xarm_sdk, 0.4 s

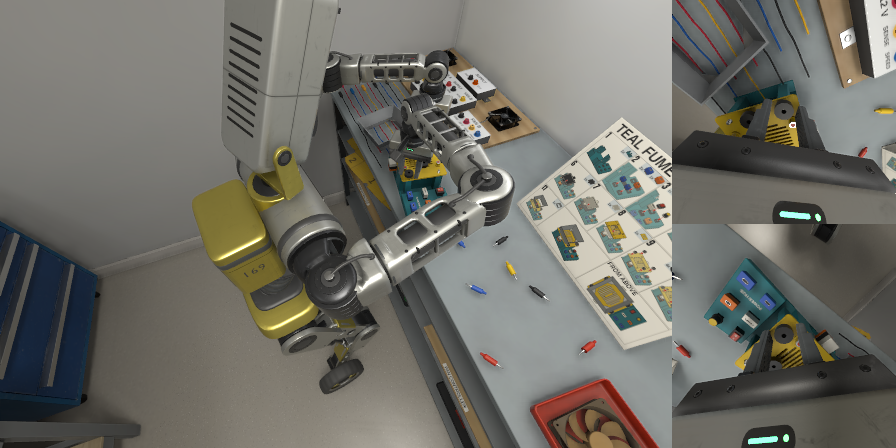R 413 58 954, 0 0 -100, -61 79 0, 34. L 552 167 954, 0 0 -100, 61 -79 0, 34. Base. Camera -1 -421 1640, 18 53 -83, 88 -47 -10
right.set_servo_cartesian([413.3, 57.6, 954.1, -179.9, 0.0, -142.5])
right.set_gripper_position(266)
left.set_servo_cartesian([552.4, 167.4, 954.2, 179.9, 0.0, 37.5])
left.set_gripper_position(266)
base.move(0.0, 0.0, 0.0)

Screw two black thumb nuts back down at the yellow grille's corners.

right.set_servo_cartesian([413.3, 57.6, 954.1, -179.9, 0.0, -102.3])
right.set_gripper_position(306)
left.set_servo_cartesian([552.4, 167.4, 954.5, 179.8, 0.0, 77.8])
left.set_gripper_position(305)
